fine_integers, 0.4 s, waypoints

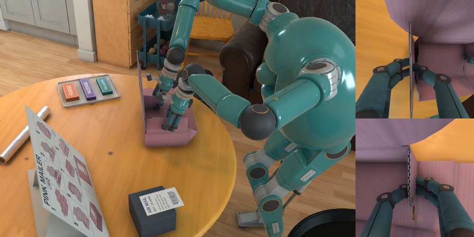R 559 -112 18, 34 14 -93, 9 -99 -12, 0, tips 0 -7 144, 12 9 145, -12 7 141. L 533 138 120, 32 -15 -93, -5 -99 14, 0, tips 0 2 142, 12 -13 146, -12 -12 144. Base. Camera 640 1226 970, -10 -79 -60, -99 10 4
55919,-11157,1843,-29630,-1013,-5326,0,0,-674,14428,1152,851,14482,-1152,688,14081,53340,13784,11990,29530,-420,4943,0,0,189,14244,1152,-1326,14572,-1152,-1155,14387,0,0,0

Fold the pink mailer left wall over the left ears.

55663,-11629,-356,-29801,-965,-5071,0,0,506,13900,1151,114,14247,-1151,548,14309,53511,13454,11801,29577,-310,5000,0,0,-807,13647,1151,-325,14176,-1152,-553,14188,-7,-9,-3
